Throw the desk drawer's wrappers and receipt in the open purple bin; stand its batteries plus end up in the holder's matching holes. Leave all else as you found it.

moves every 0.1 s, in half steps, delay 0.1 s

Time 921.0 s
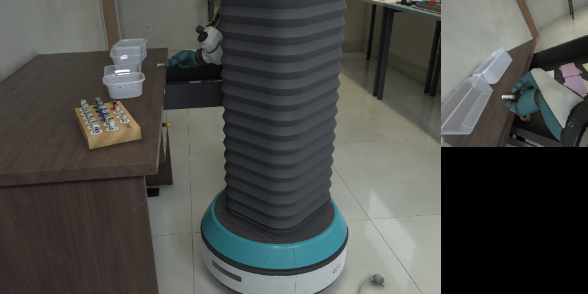C525 R445602664407534487486501599012t516527624i516564626m506544574r490540566l479539559e523519671

Rt500509498i501489497m500500497r500500497l500500497
Rt500510497i501490497
Rm500500497r500500497l501500497
Rt499500500i500499500m500500497r500500497
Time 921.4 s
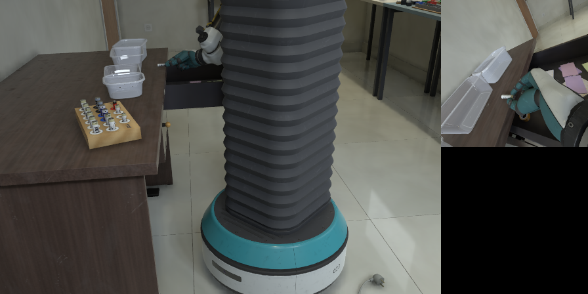C525 R445602664407534487486501599001t517534623i517556623m507544571r490540563l479540556e523519671

Rt499501500i500497500m500500497r500500497l501501498
Rt499504499i501495499m500500497r500500497l500500498
Rm500500497r500500497l500500498
Rt499507498i501493498m500500497l500500498
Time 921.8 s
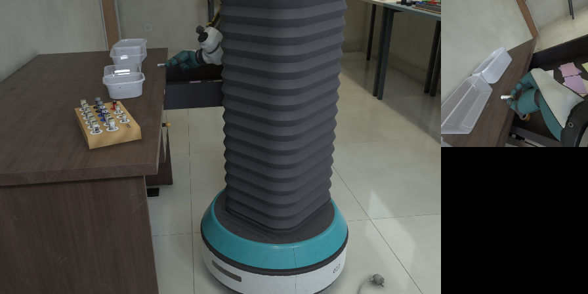C525 R445602664407534487486501599001t517534623i517555624m507544567r490540559l479540554e523519671

R499498498m500500497r500501498l500501498
Rm500500497
Rt499507498m500501498l500501499
Rr499501499l500501499
hold
